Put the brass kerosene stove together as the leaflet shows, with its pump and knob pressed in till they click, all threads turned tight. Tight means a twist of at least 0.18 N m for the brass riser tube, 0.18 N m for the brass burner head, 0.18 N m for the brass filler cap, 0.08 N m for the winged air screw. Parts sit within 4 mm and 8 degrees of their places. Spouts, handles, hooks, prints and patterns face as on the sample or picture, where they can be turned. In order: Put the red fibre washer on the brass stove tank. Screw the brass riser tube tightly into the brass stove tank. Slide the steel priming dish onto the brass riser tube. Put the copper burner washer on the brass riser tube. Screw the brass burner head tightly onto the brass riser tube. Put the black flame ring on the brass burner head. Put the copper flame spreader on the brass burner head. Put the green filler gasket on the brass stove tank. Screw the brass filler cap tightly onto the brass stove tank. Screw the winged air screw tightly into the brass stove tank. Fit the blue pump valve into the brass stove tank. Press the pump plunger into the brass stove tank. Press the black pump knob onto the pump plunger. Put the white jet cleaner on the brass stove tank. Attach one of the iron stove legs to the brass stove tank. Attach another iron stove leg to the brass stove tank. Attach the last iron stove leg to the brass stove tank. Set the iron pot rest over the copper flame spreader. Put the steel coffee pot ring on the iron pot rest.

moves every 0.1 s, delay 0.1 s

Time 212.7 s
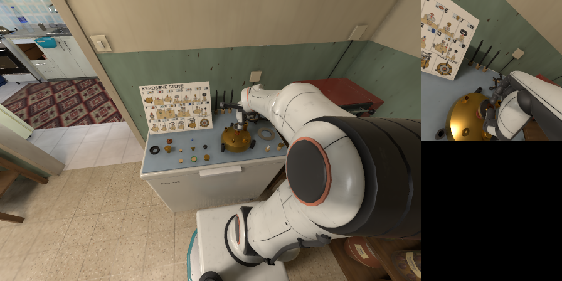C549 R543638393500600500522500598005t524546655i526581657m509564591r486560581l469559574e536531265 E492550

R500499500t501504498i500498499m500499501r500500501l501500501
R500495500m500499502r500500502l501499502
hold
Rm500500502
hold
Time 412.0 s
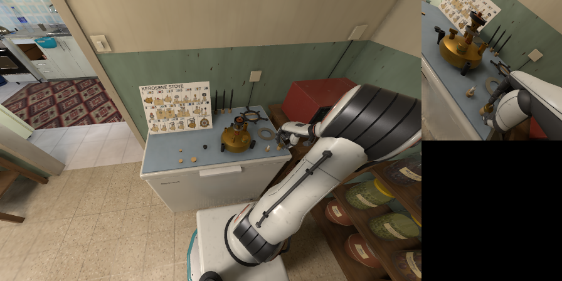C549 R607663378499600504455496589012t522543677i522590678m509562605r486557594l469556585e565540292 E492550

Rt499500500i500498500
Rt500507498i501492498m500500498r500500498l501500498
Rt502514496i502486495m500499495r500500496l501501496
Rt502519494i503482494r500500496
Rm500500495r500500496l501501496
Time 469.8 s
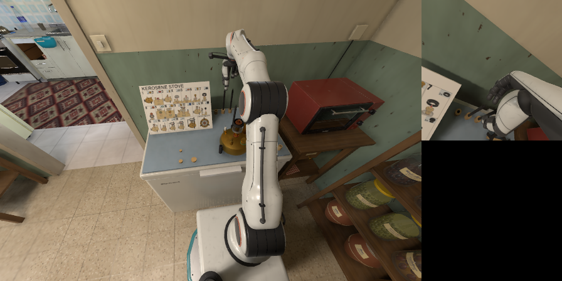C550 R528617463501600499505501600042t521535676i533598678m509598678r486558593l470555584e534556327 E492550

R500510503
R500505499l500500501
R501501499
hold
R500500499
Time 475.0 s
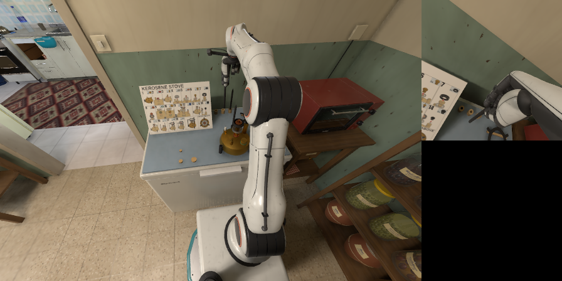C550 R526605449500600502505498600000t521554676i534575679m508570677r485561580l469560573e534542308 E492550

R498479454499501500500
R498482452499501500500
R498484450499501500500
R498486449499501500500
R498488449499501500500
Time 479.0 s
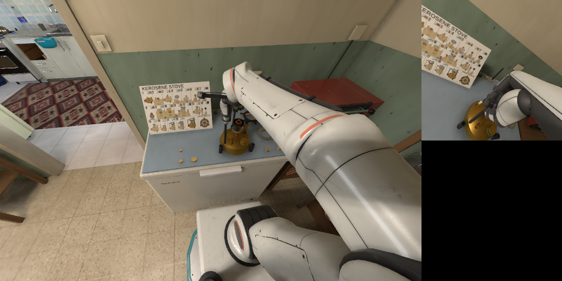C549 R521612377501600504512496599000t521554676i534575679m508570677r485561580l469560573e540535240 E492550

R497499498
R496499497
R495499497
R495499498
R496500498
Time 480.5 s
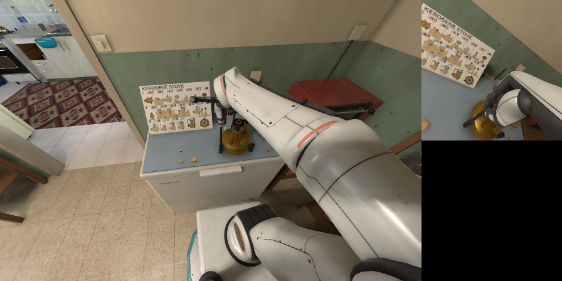C549 R515615374501600504511496599000t521554676i534575679m508570677r485561580l469560573e542535240 E492550

R502505499501500501500
R502504498
R502504498501500501500
R502505499
R502505499
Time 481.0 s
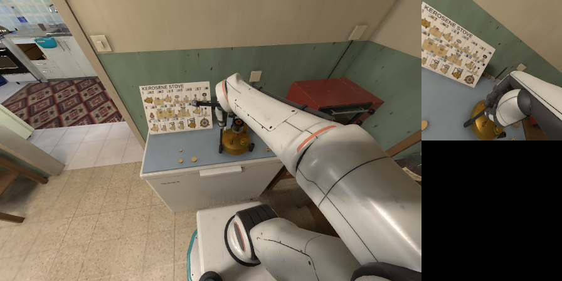C549 R516618374499600505512495599000t521554676i534575679m508570677r485561580l469560573e542535238 E492550

R502505499501500501500
R502505499
R502504498
R501504498501500501500
R502504499
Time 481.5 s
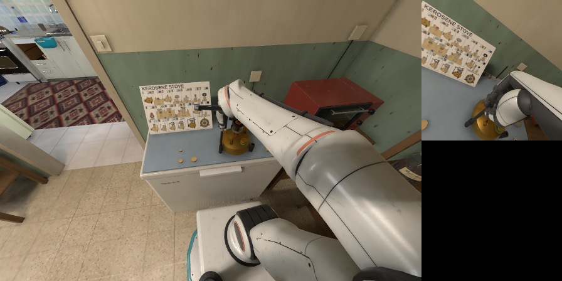C549 R517621373498600506511494599000t521554676i534575679m508570677r485561580l469560573e542536237 E492550

R502505499
R502505499500500501500
R502505499501500501500
R502504499
hold
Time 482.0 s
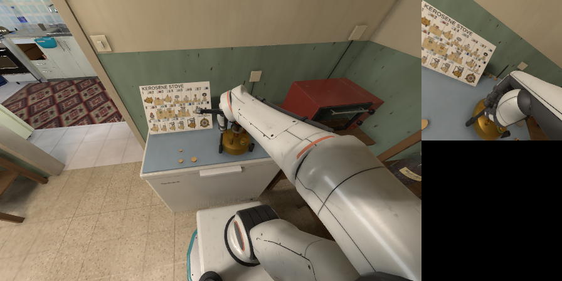C549 R517623373496600508511493599000t521554676i534575679m508570677r485561580l469560573e542536236 E492550

R500499500
hold
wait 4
R500500500t501509497m500498499
Rt501499499i499503499m501508501r500498503l501499502
Rt500487500i500516500m501522502r500498505l501497507
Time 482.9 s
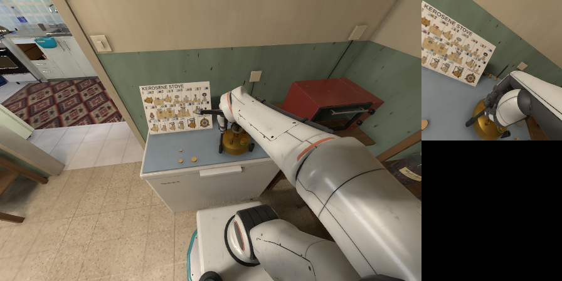C549 R517623373496600508512493599000t521555676i534575679m508570677r485561580l469560573e542536237 E492550

Rt500481501i500515499r500498509
Rt500482501i499520499m500524501r500498507
Ri499511500m500511500r500499503l500500502
Rr500500503l500500502
Rt500499500i500501500r500500503l500500502
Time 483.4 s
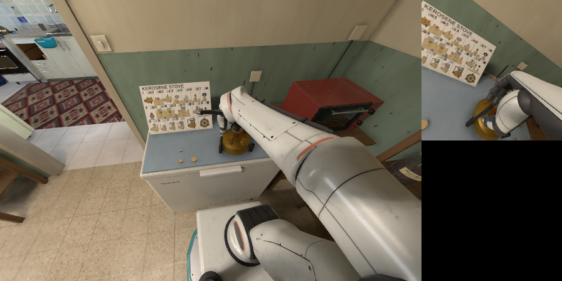C549 R517623373496600508512493599042t522535676i533598678m509598678r486558589l469557580e542536237 E492550

Rl501500502
Rr500500503l501500502
Rr500500502
R501499500r500499502l500499502
R501495500
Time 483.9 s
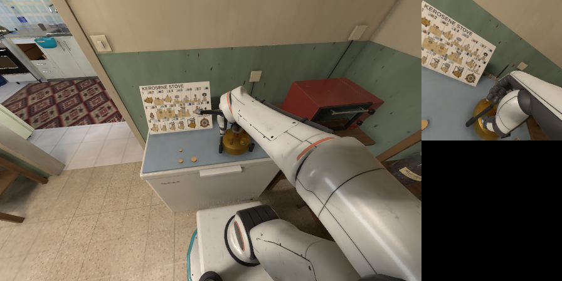C549 R517623373496600508512493599043t522535676i533598678m509598678r486558593l469557583e542536237 E492550

R500487500l501499501
R501477502
R502467507499500500500
R504467518
R508482535499499499500
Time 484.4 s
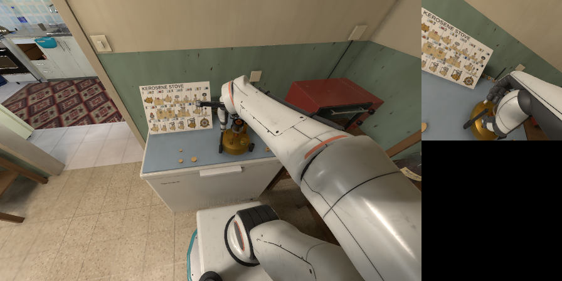C549 R518612376496600508512493599043t522535676i533598678m509598678r486557594l470555584e541535238 E492550

R512496548498499499500
R514502553
R514503554500499500500
R513503553500498499500
R513503553
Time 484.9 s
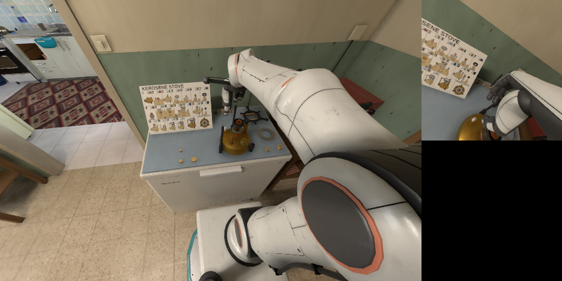C549 R524610401497600504510497599043t522535676i533598678m509598678r486557594l470555584e536531266 E492550

R514503553501499499500
R514503552
R513503553501500499500
R513504552500499499500
R513504552
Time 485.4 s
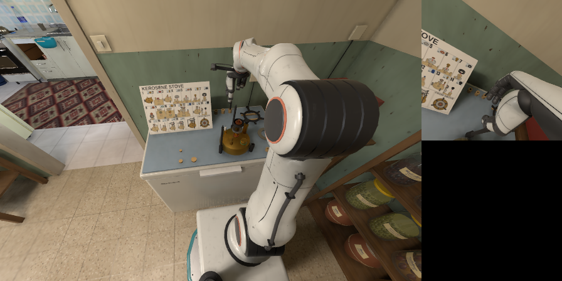C550 R531612429499600501508499600043t522535676i533598678m509598678r486557594l470555584e536536295 E492550

R513505552
R513504551501499499500
R513504550
R512504545501499499500
R510505538
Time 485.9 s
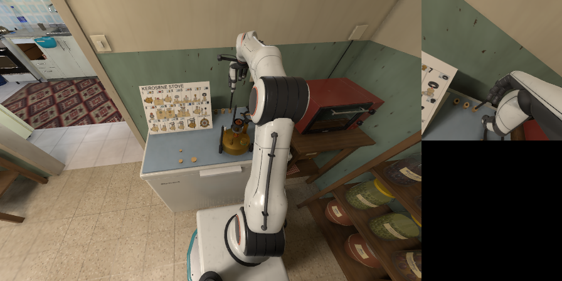C550 R539614457500600499506501600043t522535676i533598678m509598678r486557594l470555584e539552322 E492550

R507509527
R504512517
R502512507
R501508501501500500500
R500504499
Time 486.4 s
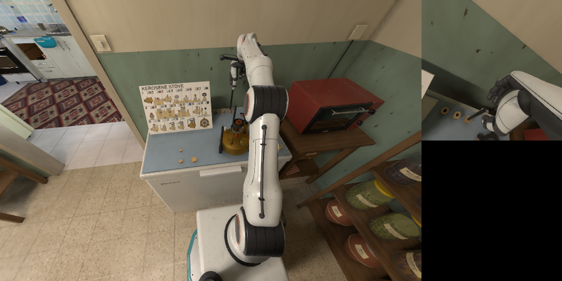C550 R541620467500600499505501600043t522535676i533598678m509598678r486557594l470555584e540559330 E492550

hold
hold
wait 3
R500499498
hold
hold
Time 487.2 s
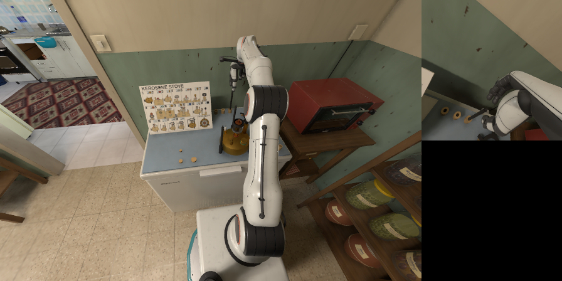C550 R541621467500600500505500600043t522535676i533598678m509598678r486557594l470555584e539559330 E492550

hold
R500505498t500504500i500497500m500495500
R499512498t500505500i500496500m500494500
R499516498
R500517499501500500500t500504500i500496500m500494500
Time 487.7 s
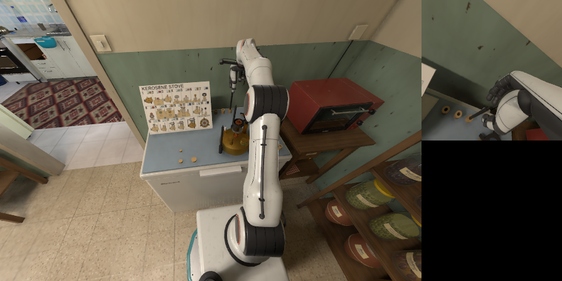C550 R541625467501600500505500600034t522539676i533595678m509593678r486557594l470555584e539559330 E492550

R500513499t500503500i500496500m500494500
R500508499t500503500i500496500m500494500
R501503499t500504500i500496500m500494499
Ri500496500m500494500
Rt499504500i500496500m500495500
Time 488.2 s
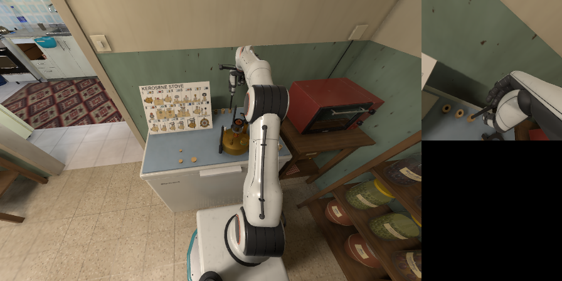C550 R541630467500600500505500600021t522544677i533589678m509584678r486557594l470555584e539559329 E492550

R500498499t499504500i500496500m500495500
Rt500504500i500496500m500494500
Rt500504500i500496500m500495500
Rt500504500i500496500m500495500
Rt500504500i500496500m500496500
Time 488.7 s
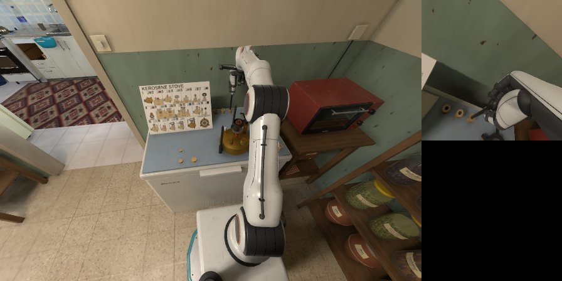C550 R541630467500600501505499600009t521550677i533583678m509576678r486557594l470555584e539559329 E492550

Rt500504500i500495500
Rt500505500i500495500
Rt499500500i500495500
Rt500504499i500499499m499497499r500500499
Rt501508497i499498498m499495498r500501496l500501497
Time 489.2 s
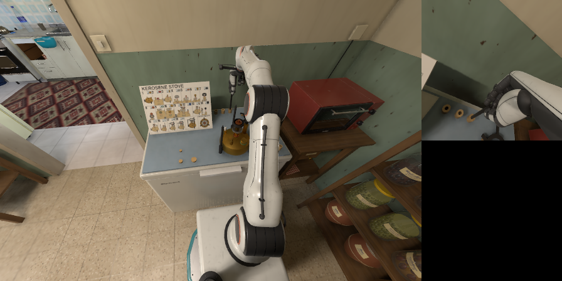C550 R541630467500600501505499600003t521552677i534578678m509573678r486557594l470555584e539559330 E492550

Rt502512496i499497498m499495497r500500496l501500496
Ri499495498m500497498r500500496l501501496
Ri498493498m500497499r500500496l501501496
Ri498493498m500497499r500500496
Rr500501496l500501497
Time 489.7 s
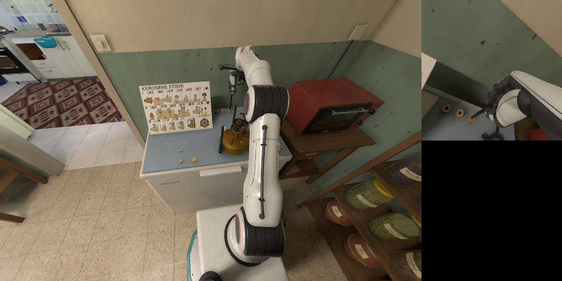C550 R541630467500600501505499600000t521556676i534580678m509569676r486557587l470557578e539559329 E492550

Rr500501496l500501497
Ri499493498r500501496l500501497
Rt501504499i499496499m500499500r500500499l500500499
Rt500501500i499500500m500500501r500499502l500499502
Rt500499500i500501500m500501500
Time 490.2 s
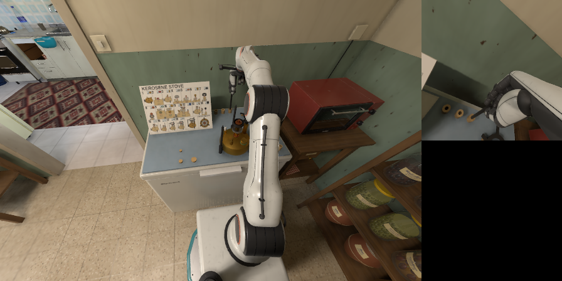C550 R541630467500600501505499600000t520555676i534580678m509569677r486557584l469558576e539558329 E492550

Rt500499500i500502500m500502500r500500502
Rt500498499i500502499m500503499
Rt500497500i500503500m500504500l501500500
Rt500494500i500506499m500513500r500500503l501500502
Rt501496501i500504500m500514501r500501504l501498504
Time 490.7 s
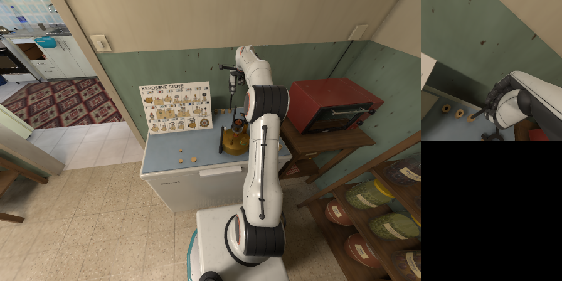C550 R541630467500600501505499600007t520551676i534584678m509575676r486557587l470557578e539559329 E492550

Ri500501500m500510501r499501505
Rr500500503l500498504
Rt500499500r500500503l500500503
R499499499
R498499499r500500502
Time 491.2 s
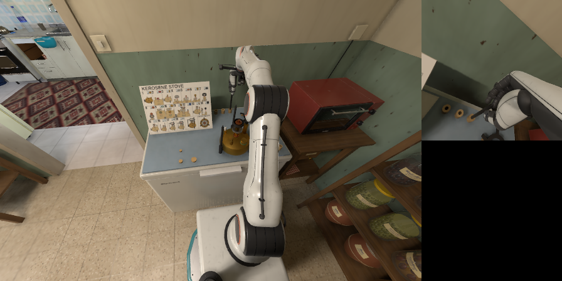C550 R541630467500600501505499600016t521548676i534585678m509585677r486558593l470555584e539559330 E492550

R498499499l500500501
hold
hold
Rl501500500
hold
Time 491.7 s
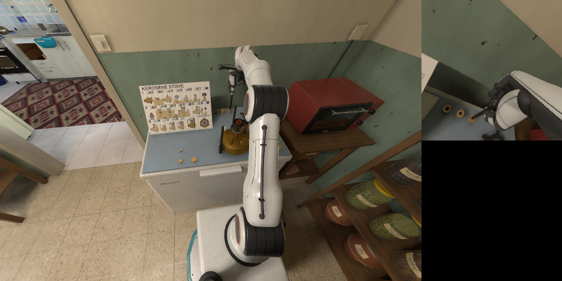C550 R540630467500600501505499600016t521548676i534585678m509585677r486557594l469555584e539559330 E492550

Rt500504500i500495500m500496500
hold
Rt500504500i500495500m500496500
Rt500504500i500494500m500496500
Ri500495500m500496500
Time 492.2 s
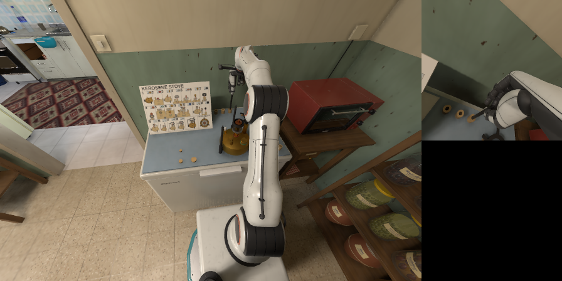C550 R540630467500600501505499600007t521552676i534580678m509580678r486557594l470555584e539559330 E492550

Rt500504500i500494500m500496500
Rt500501499i500499499m500500499
Rt500505498i499499499m500499499r500500497l500501498
Rt501508497i499498498m500497498r500500496l501500496
Rm500496498r500500496l501501496
